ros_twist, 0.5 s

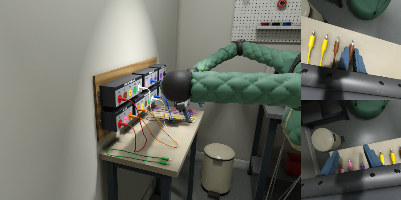R 601 -289 861, -40 0 -92, -1 100 0, 60. L 647 -95 816, -36 -5 -93, -6 100 -3, 11. Base. Camera 425 1116 1321, 34 -89 -30, -93 -36 1

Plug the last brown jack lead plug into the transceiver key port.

right_twist: {linear: {x: 0.042, y: 0.147, z: -0.043}, angular: {x: 0.00, y: 0.29, z: 0.07}}
right_gripper: {position: 0.060}
left_twist: {linear: {x: -0.001, y: 0.159, z: 0.046}, angular: {x: -0.80, y: -0.15, z: -0.02}}
left_gripper: {position: 0.000}
cmd_vel: {linear: {x: 0.000, y: 0.000}, angular: {z: -0.002}}
